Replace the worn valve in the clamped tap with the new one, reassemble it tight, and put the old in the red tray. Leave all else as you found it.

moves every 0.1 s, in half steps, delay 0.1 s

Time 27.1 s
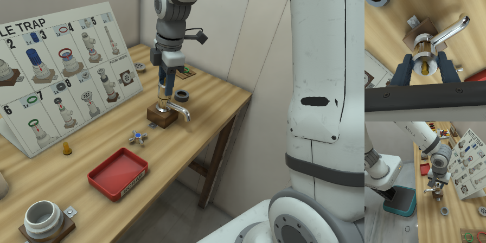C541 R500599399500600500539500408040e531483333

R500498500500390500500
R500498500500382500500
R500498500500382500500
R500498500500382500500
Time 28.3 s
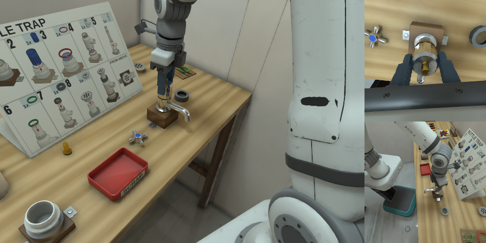C541 R500599399500600500530500595040e531483333

R502498500500382500500
R502498500500382500500
R502498500500382500500
R502498500500382500500
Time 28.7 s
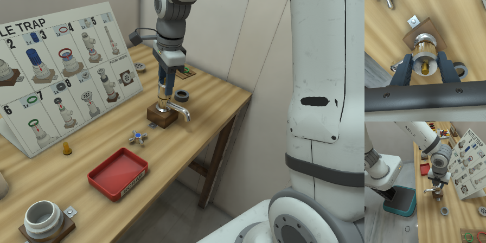C541 R500599399500600500450500587040e531483333

R500498500500382500500
R500498500500382500500
R500498500500382500500
R500498500500386502500
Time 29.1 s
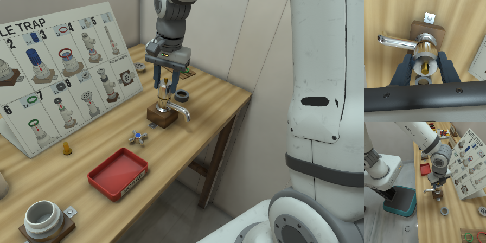C541 R500599399501600500402501522040e531483333

R500498500500424502500
R500498500500466500500
hold
hold
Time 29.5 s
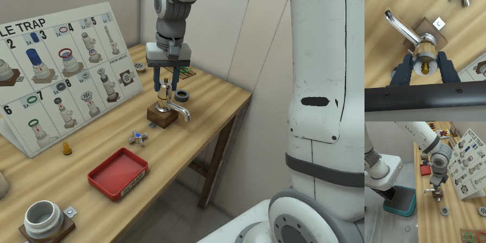C541 R500599399501600500403500477040e531483333

R500498500500502502510
R500498500500502502508
R500500500500500500500
hold
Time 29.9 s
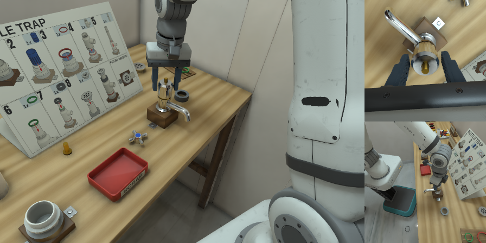C541 R500598399500600500402500478048e532483333

R500500500500504500500
R502498500500542500500
R502500500500586500500
R500500500500612500500
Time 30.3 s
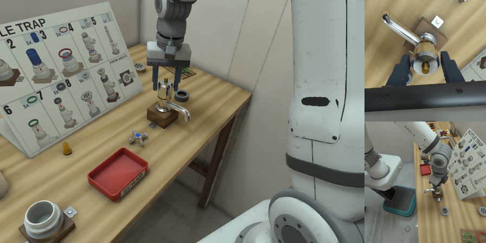C541 R500598399500600500400500496048e532483333

R500500500500616500500
R500498500500618500500
R500500498500618500500
R500500500500618500500
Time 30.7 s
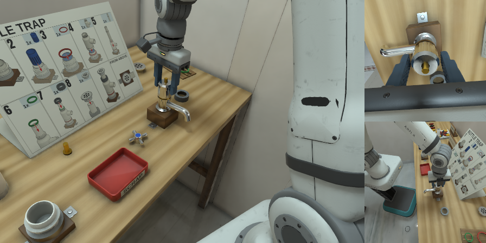C541 R500599399500600500429500570048e532483333

R500500500500618500500
R500500500500618500500
R500500500500618500500
R500500500500618502500
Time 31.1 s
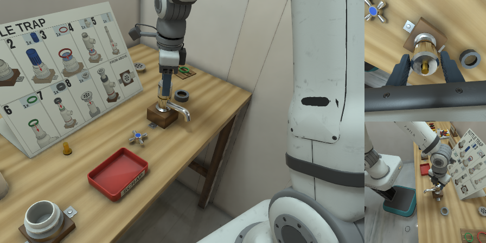C541 R500599399500600500503500600048e532483333

R500500500500618502500
R500500498498618500500
R500498500498618500500
R500498500500618500500
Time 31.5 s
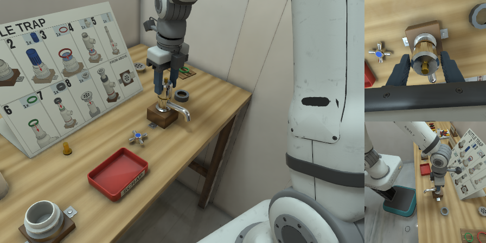C541 R500599399500600500576500566048e532483333

R502500500500618500500
R500500498500618500500
R500500500500618500500
R500500500500618500500
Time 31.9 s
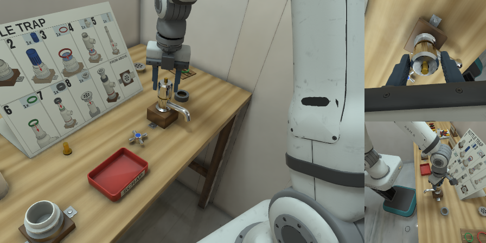C541 R500599399500600500599500489048e532483333

R500500500500618502500
R500500500500618502500
R500498500500612500500
R500498500500576500500
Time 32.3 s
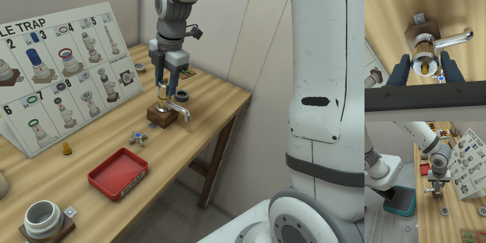C541 R500599399500600500559500419048e532483333

R500500500500532500500
hold
R500500500500500500500
hold
R500500500500500500460
R500500500500500500460
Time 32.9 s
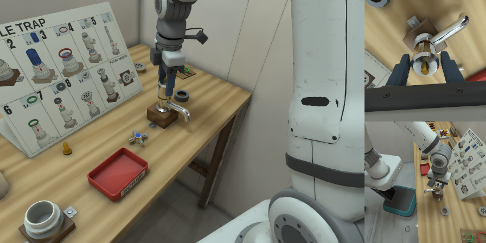C541 R500599399500600500538500408048e532483333

R500498500500500500460
R500498500500500500460
R500498500500500500490
R500498500500500500490
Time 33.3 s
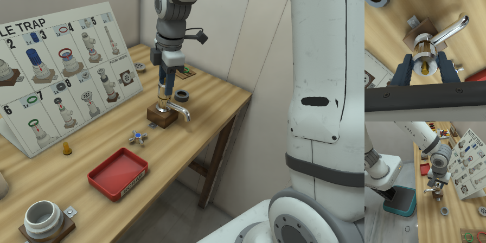C541 R500599399500600500538500408039e532483333

R500498500500494500490
R500498500500458500500
R500496500500416500500
R500496500500390500500
R500496500500384500500
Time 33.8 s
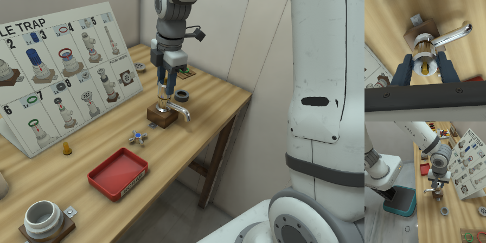C541 R500599399500600500563500422039e532483333

R500496500500382500500
R500496500500382500500
R500496500500382500500
R500496500500382500500
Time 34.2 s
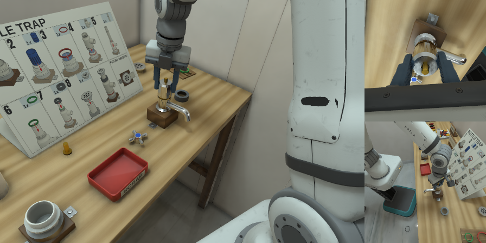C541 R500599399500600500600500493039e532483333

R500496500500382500500
R502494500502382500500
R502494500502382500500
R502494500502382500500
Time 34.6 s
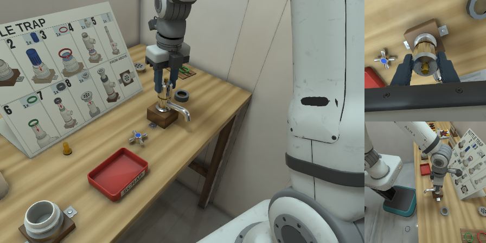C541 R500599399500600500573500568039e532483333

R502494500502382500500
R502494500502382500500
R502494500502382500500
R502494500502382500500
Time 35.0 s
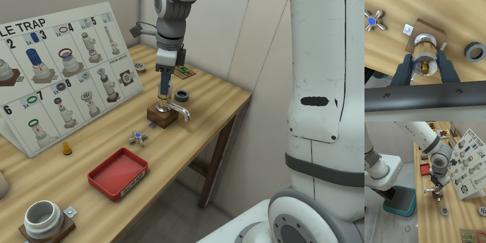C541 R500599399500600500499500600039e532483333

R502494500502382500500
R502494500502382500500
R502492500502382502500
R500492500500382502500
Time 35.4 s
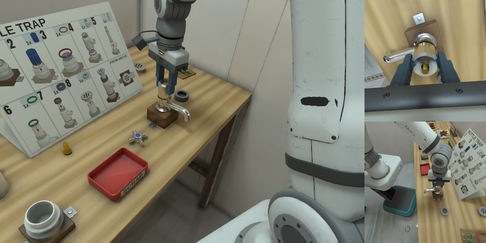C541 R500598399500600500434501575039e532483333

R500492500500382502500
R502494500500386502500
R502500500502422500500
hold
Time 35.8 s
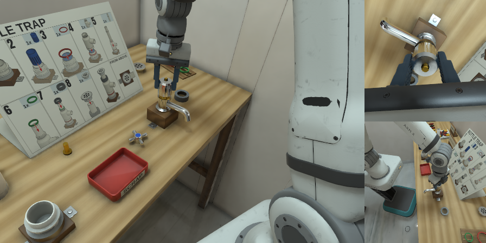C541 R500597399500600500400500492039e532482333

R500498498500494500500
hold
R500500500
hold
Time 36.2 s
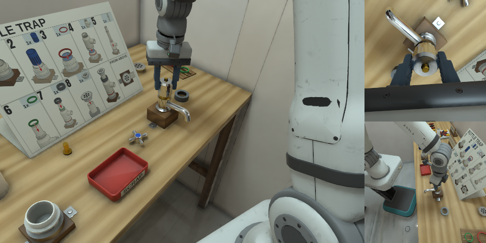C541 R500597399500600500403500478039e532482332

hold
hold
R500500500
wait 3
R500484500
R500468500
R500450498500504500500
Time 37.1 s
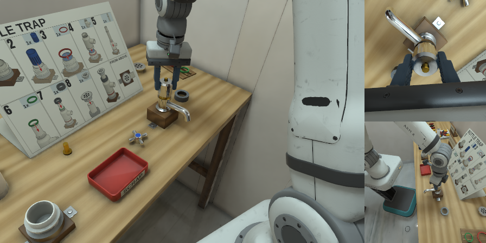C541 R500597399500600500402500478039e532482332

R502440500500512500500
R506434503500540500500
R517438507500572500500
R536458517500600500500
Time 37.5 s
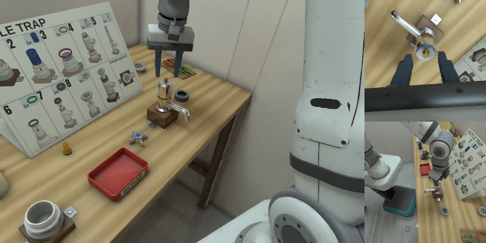C541 R500586399500600500401500489040e535479327

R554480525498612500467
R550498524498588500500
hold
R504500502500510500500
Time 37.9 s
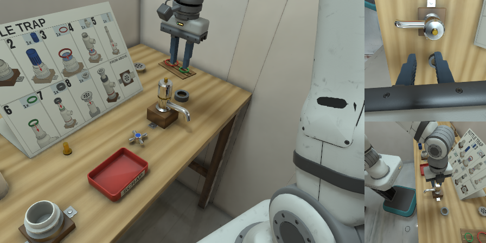C541 R509580403499600500416500555024e539478327

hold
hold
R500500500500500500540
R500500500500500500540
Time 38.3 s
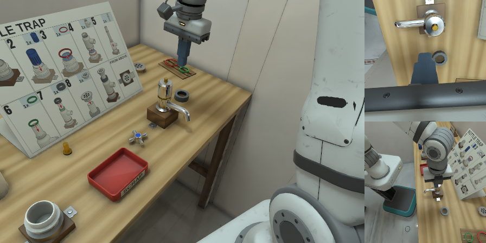C541 R510580403499600500419500559000e539478327

R500500500500500500540
R500500500500500500540
R500500500500500500540
R500500500500500500534
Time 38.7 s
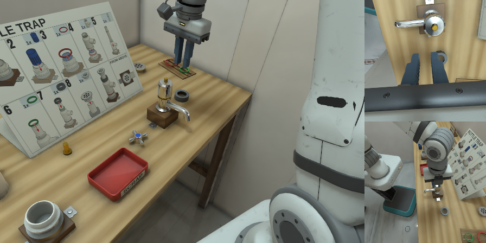C541 R510580403499600500419500559022e539478327

hold
hold
hold
hold
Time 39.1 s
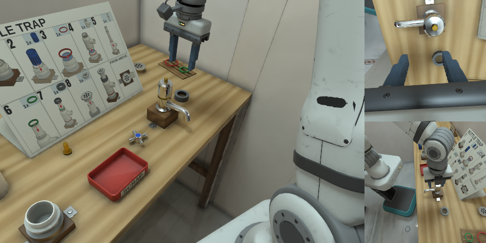C541 R510580403499600500419500559056e539478327

R498498498500502500500
R485500493500516500500
R471506484500536500500
R456528480500568500500
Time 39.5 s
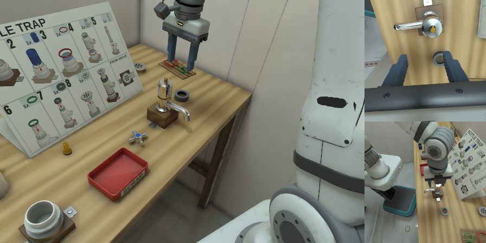C541 R509580403499600500421500562056e539478327

R452552478500592500500
R465572485500584500500
R485576493500562500500
R500560498500534500500
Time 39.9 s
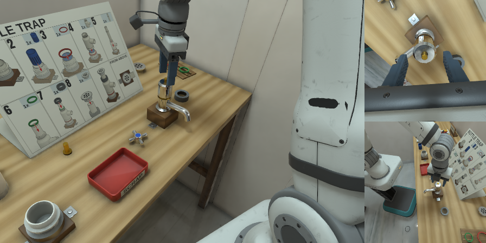C541 R500591399500600500468500595056e534480329

R502538500
R500518500500502500500
hold
hold
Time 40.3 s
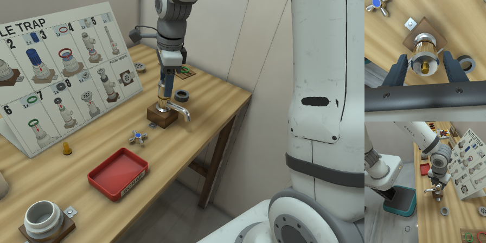C541 R500599399500600500478500598056e532483333

hold
R500498498500500500460
R500498500500500500460
R500500500500500500460
R500500500500500500460
R500500500500500500460
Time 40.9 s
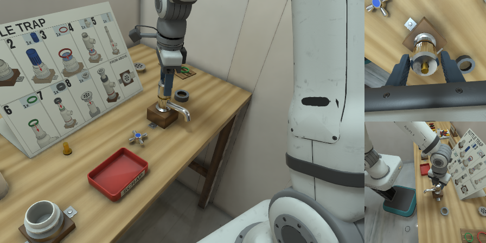C541 R500599399500600500478500598044e532483333

R500498500500500500490
R500498500500480500490
R500498500500438500490
R500496500500404500500
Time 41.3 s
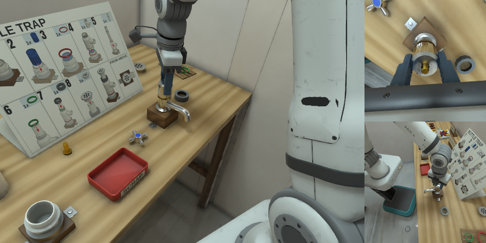C541 R500599399500600500474500597039e532483333

R500496500500386500490
R500494500502384500490
R500494500502384500490
R500494500502382500490
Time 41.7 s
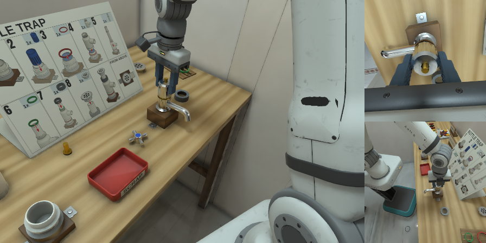C541 R500598399500600500418500558041e532483333

R500494500500384500490
R500494500500404500490
R502496500500444502500
R502496498
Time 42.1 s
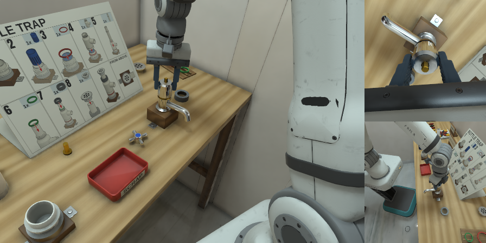C541 R500598399500600500401500486040e532482333

hold
R502496500500498500500
hold
hold
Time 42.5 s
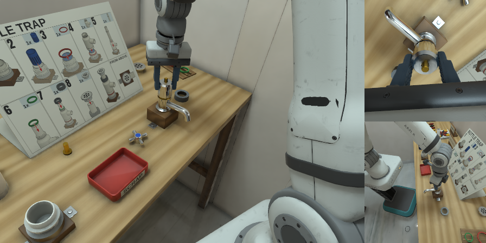C541 R500598399500600500402500478039e532482333

hold
hold
R500486498
R500472498
R500454500
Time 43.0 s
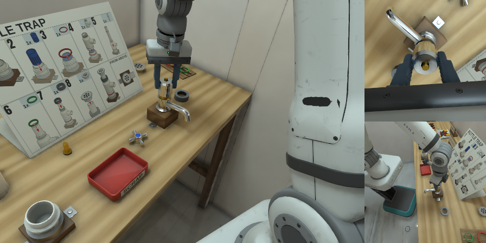C541 R500596399500600500402500478039e532482332

R502444500500508500500
R504430502500530500500
R510422503500558500500
R529432516500584500500
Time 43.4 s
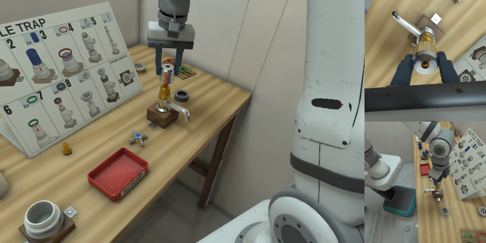C541 R500584399500600500400500491039e535479327

R552452526498600500500
R569480532498608500500
R575504534500610500500
R571530532500610500500
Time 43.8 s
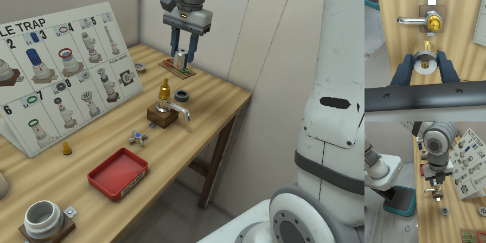C541 R511576404500600500418500558039e539477325

R563548529500610500500
R550562524500608498500
R540572519500608498500
R529578514500610500500
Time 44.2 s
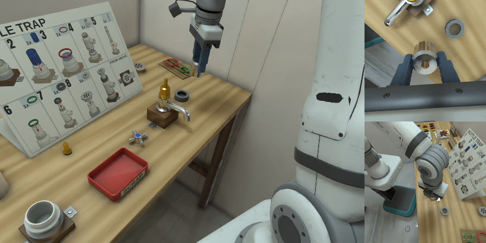C541 R523586410500600500481500598039e542480331

R523582510500610500500
R517584507500610500500
R510584505500610500500
R506584501500610500500
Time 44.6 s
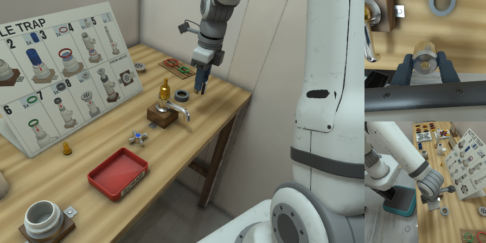C541 R527603412500600500555500583039e542485340

R504582500500606500500
R502570500500588500500
R500554500500566500500
R500536500500536500500
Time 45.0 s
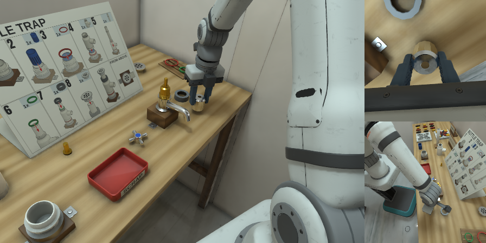C541 R528619412500600500595500531039e541491349

R500522500
R500510500
hold
hold
R500500502500500500500
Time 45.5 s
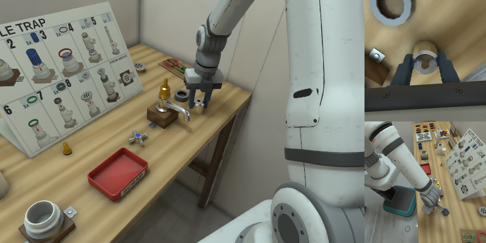C541 R528622412500600500598500520039e540494352

hold
hold
hold
R500500500500500500500
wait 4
R500500500500500500514
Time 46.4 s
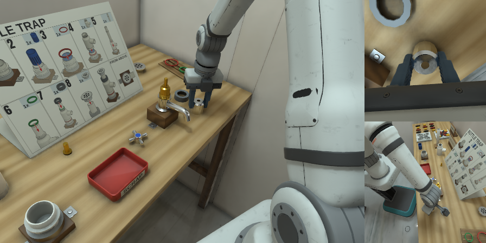C541 R528622412500600500598500520039e540494352

hold
hold
hold
R500492500
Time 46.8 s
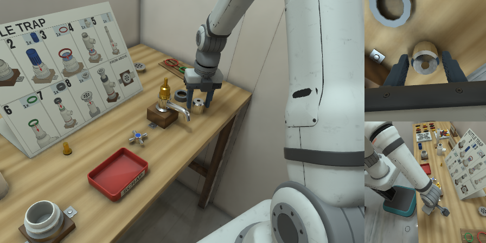C541 R528622412500600500598500520053e540494352

R500480498
R500456498500510500500
R500428498500528500500
R496406496500558502500
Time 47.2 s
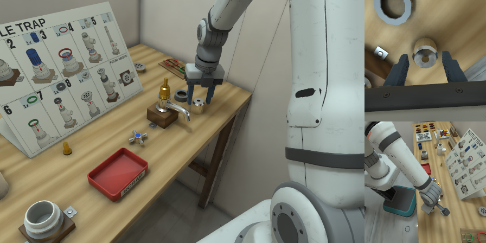C541 R528616412500600500599500515053e541492350

R487398493500588502500
R475400488500608500500
R462406483498614500500
R446420475498616500500
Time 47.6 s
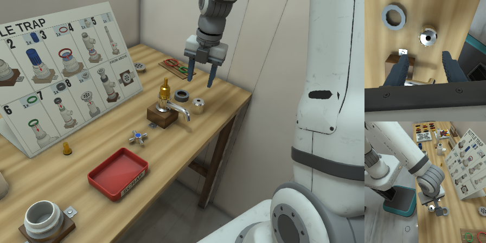C541 R525596410500600500589500455053e542484338

R431438468500618500500
R419460463500618500500
R410480457498618500500
R421508463498618502500
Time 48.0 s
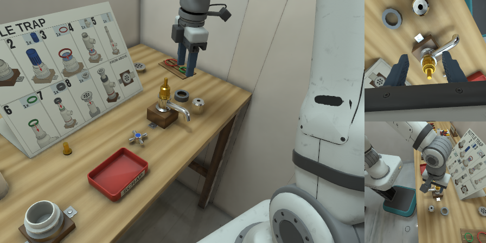C541 R510584404500600500528500404053e539479329

R444536475500618502500
R471560486500614500500
R490570495500610500500
R498564498500590500500
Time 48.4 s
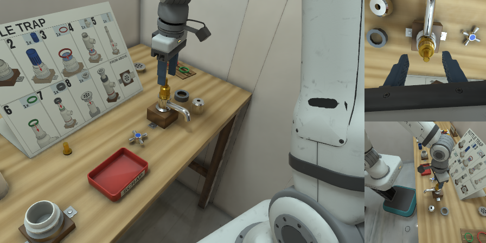C541 R500592399501600500450500413053e534480329

R500544500500558502500
R500524500500528502500
hold
hold
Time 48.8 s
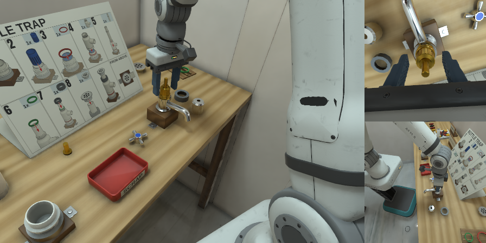C541 R500600399500600500422500437053e531483334

hold
R502498500500500500460
R502500500500500500460
R500500500500500500460
R500500500500500500460
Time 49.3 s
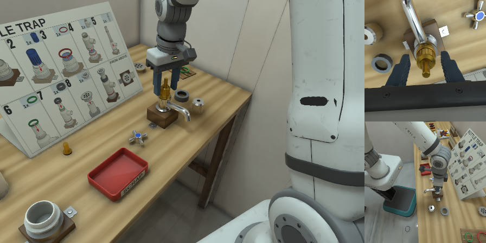C541 R500600399500600500422500438044e531483334

R500498500500500500460
hold
hold
hold
R502500500500492500500
